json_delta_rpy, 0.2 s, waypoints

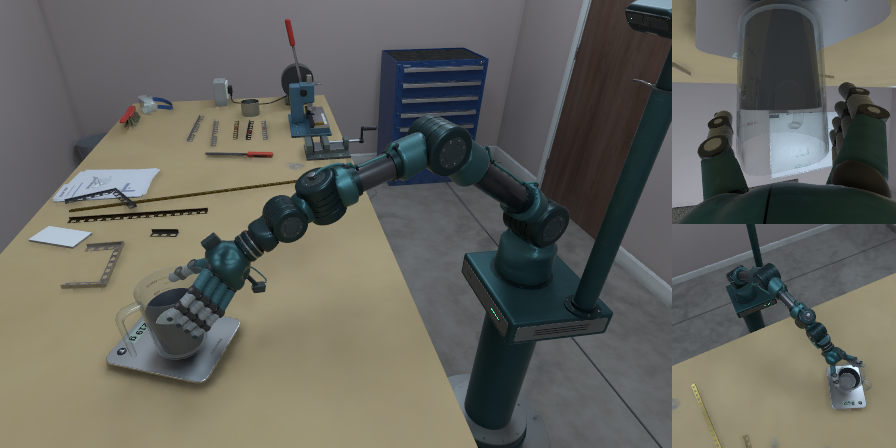R 909 269 128, 84 26 -48, -29 96 0, 126, tips 0 -76 144, 35 69 147, 12 70 147, -12 72 147, -35 73 147. Camera 703 933 681, -12 -84 -53, -99 14 -1

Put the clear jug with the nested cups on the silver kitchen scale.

{"arm": {"position": {"x": -0.3, "y": -0.1, "z": 0.5}, "rotation": {"roll": 0.1, "pitch": 0.2, "yaw": 0.0}, "grip": 0.99, "thumb": {"thumb_x": 0.0, "thumb_y": 0.2, "thumb_z": 0.1}, "index": {"index_x": 0.0, "index_y": 4.5, "index_z": -0.8}, "middle": {"middle_x": 0.0, "middle_y": 4.6, "middle_z": -0.2}, "ring": {"ring_x": 0.0, "ring_y": 1.7, "ring_z": -0.2}, "little": {"little_x": 0.0, "little_y": 1.2, "little_z": -0.2}}}
